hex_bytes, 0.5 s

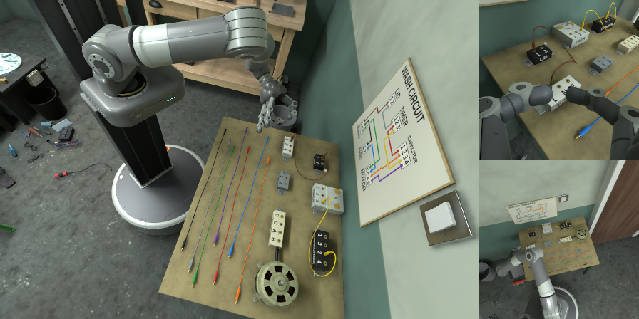R 267 647 620, 50 39 -77, -82 -6 -56, 15, tips 0 -20 158, 30 124 157, 0 18 160, -30 125 157. Base. Camera 760, 9 84 54, 99 -11 0

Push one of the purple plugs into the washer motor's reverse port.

78C9925BA57A48A9A4E79800800800800800800800800800800800800800800800
